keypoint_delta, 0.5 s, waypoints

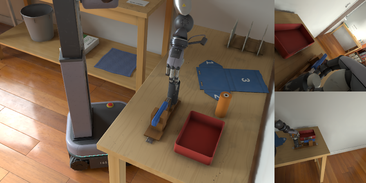R 157 638 810, 0 100 -1, -35 -1 -94, 24, tips 13 18 104, 20 55 105, 5 54 105, -9 34 55. Base. Camera 773, 2 66 75, 100 -3 0

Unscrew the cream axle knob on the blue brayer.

R501500499472500482531501522t501522494i499489496m500490496r500500495 B500500500
